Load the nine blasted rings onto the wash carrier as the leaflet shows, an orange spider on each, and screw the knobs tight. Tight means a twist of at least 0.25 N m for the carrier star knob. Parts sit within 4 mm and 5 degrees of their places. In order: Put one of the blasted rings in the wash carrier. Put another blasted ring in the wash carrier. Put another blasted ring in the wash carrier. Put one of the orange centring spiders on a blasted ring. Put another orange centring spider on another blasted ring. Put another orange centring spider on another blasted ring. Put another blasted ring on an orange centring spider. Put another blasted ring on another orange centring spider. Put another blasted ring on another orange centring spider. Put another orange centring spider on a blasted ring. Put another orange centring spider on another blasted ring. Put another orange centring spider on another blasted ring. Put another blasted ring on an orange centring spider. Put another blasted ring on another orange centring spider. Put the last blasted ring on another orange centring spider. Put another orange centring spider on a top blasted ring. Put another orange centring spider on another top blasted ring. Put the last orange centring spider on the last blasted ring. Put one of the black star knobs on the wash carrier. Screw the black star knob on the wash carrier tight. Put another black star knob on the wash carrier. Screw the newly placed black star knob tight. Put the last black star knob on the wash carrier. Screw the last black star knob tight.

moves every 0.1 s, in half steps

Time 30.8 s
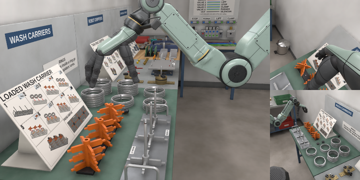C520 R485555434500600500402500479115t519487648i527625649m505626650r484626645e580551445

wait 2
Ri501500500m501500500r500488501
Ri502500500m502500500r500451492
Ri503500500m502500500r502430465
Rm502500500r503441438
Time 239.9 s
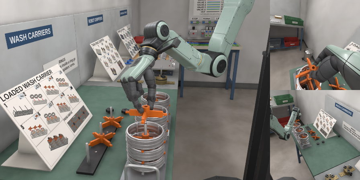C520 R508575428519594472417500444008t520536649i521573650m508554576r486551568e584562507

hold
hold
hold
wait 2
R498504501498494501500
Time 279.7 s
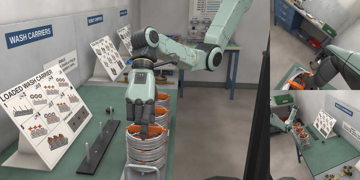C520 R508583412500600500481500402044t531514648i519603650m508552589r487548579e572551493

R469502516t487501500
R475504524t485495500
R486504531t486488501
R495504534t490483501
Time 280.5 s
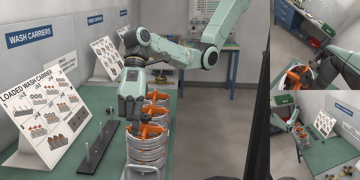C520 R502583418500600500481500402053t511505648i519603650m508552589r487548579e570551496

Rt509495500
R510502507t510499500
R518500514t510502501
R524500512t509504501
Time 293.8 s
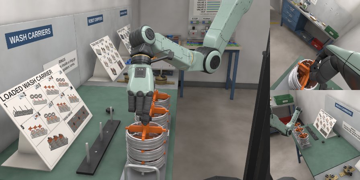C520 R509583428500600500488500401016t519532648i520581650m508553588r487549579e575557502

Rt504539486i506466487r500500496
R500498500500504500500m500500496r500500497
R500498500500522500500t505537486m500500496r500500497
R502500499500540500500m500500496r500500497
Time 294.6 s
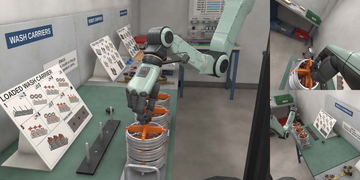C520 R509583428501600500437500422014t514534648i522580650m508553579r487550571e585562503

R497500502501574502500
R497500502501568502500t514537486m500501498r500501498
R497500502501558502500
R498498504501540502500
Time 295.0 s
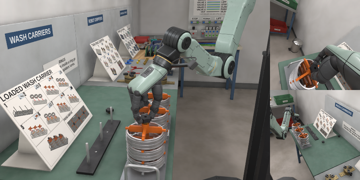C520 R509583427500600500408500462014t513534648i523580650m508554576r487551568e590562499

Rt516537486r500501499
hold
Rt518538485i503467487
R496500505500504500500t517536487
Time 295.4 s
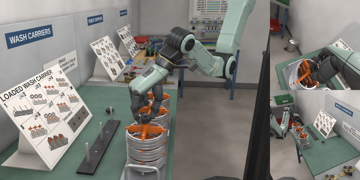C520 R509583427500600500405500468014t513534648i522580650m508554576r487552567e590562499

R496498505t508518496i501484496
Rt498501500i502500500
R496498505502502499500t498500500i502500500
R498498504t498500500i500501500
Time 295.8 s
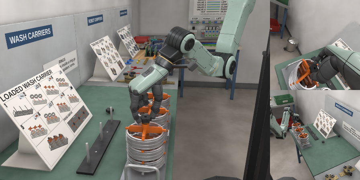C520 R509583428500600500405500469017t513531649i523581650m508554576r487552567e590562498

Rt499501499
Rt500500499i500501500
Rt501495499i500505500m500500501r500499501
R502500499t504489500i499511500m500499506r500498506
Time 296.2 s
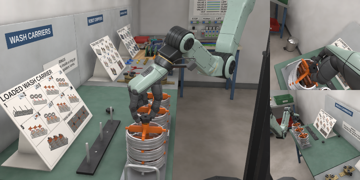C520 R508583428500600500405500470020t513530648i523584650m508554576r487552567e590562498

Rt505490500i497511499m500500507r500497509
Rt505494501i498506500m500500507r500498509
Rt503499500i498500500m500500507r500499506
R500502500i499497500m500499506r500500504
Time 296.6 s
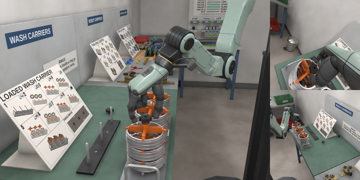C520 R509583428500600500405500469034t518520649i520593650m508553585r487549577e590562498

Rt501501500
R500500503m500500502
hold
hold
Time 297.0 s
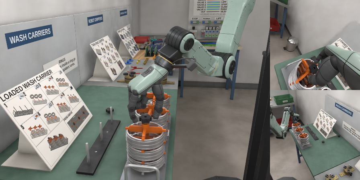C520 R509583428500600500405500469031t519521648i519591650m508553589r487549579e590562498

R498490507t500497500i500503500
R493480518500498500500
R481480544500496500500
R473490573500494500500
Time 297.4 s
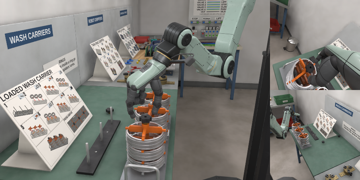C520 R507580433500600500405500468035t519519648i519594650m508553589r487549579e589562500

R466502591500492500500
R462510596500490500500
R463518598500490500500
R464522595500490500500
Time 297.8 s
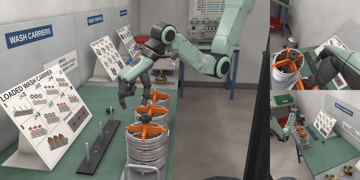C520 R499582454500600500408500461035t519519648i519594650m508553589r487549579e589565511

R464526595500492500500
R464528595500492500500
R462530596500492500500
R464530595500492500500
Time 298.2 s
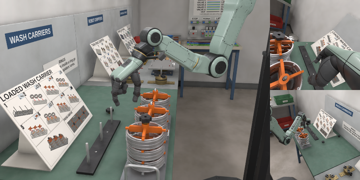C520 R491588475500600499411500455035t519519648i519594650m508553589r487549579e589567520

R465532594501492502500
R465534594503492500500
R464534592500492500500
R464536592500492500500
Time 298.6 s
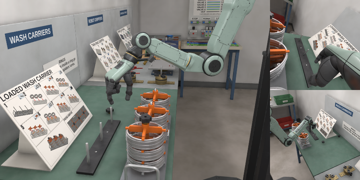C520 R483595495500600499414500449035t519519648i519594650m508553589r487549579e587566527

R464538592501492502500
R464538592501492502500
R466542591500492500500
R466544588500492500500
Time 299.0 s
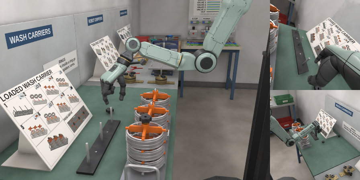C520 R475605516501600499418500443035t519519648i519594650m508553589r487549579e581564534

R467544582501492502500
R471544574501492502500
R479542558
R484538542501498502500
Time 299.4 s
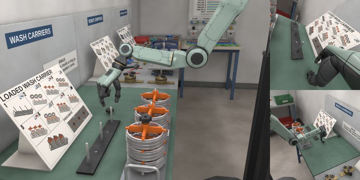C520 R469614532501600499421500439035t519519648i519594650m508553589r487549579e574561540

R491528524501498502500
R497518512
R500508503
R500502500
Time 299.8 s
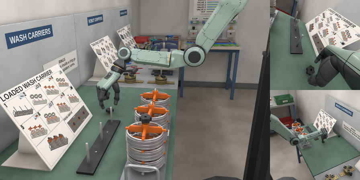C520 R468619536500600500422500438035t519519648i519594650m508553589r487549579e572560542

hold
hold
hold
R500510500t500504500i500497500
R500520500t500506500i500495500
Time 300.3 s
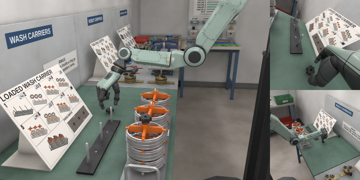C520 R468620536500600500422500438035t519519648i519593650m508553589r487549579e573560542

R500524500
R500524500t500504500i500496500
R500518500t500503500i500496500
R500512500t500503500i500496500
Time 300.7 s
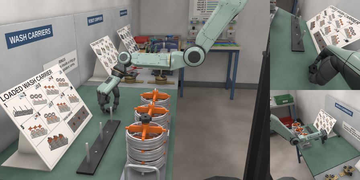C520 R468625536500600500422500438026t519525649i520588650m508553589r487549579e572559542

Rt500503500i500496500
Rt500504500i500496500
Rt500504500i500496500
Rt500504500i500496500
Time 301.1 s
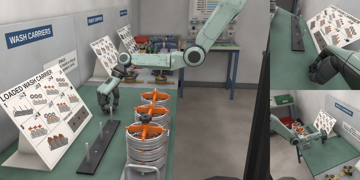C520 R468626536500600500422500438019t519530649i520583650m508553589r487549579e572560542

Rt500504500i500496500
Rt500499500i500501500
Rt500504499i500496499m500500499r500500499
Rt501508498i501492498m500500496r500500496
Rt501511498i502489498
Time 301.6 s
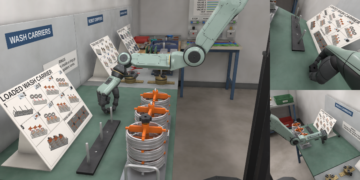C520 R468626536500600500422500438017t520531648i520581650m508553587r487549577e572560542

Rt501510498m500500496r500500496
R500498500t501511498m500500496r500500497
R500492500i501490498m500500496r500500497
R502484499m500500496r500501497
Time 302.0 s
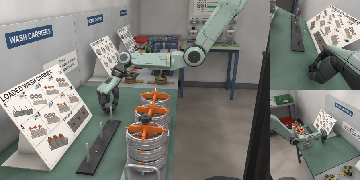C520 R468624536500600500422500438016t520532648i521581650m508553582r487549573e572560542

R505474494500496500500m500500496r500501497
R511462484500494500500
R522450466502488499500m500500497r500501497
R534442449502482499500
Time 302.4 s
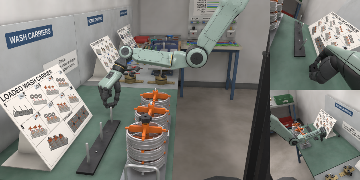C520 R471615531500600501426500433016t520532648i520581650m508553578r487550569e575561540

R541438439499478498500m500501498r500501498
R545440431499476498500
R549442428499474498500
R550444427499474498500
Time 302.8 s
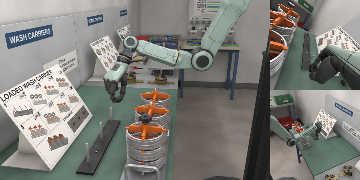C520 R482602515499600501440500420016t520532648i520581650m508554576r487551568e579564536

R549446425499474498500
R549448423499472498500
R551450421498472497500
R552452423499472496500
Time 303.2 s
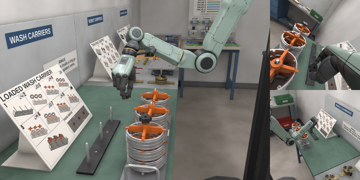C520 R493590499499600500457500410016t520532648i520581650m508554576r487551568e581565531

R552452423500472497500
R551454421499472498500
R553456420498472497500
R554460419498470497500
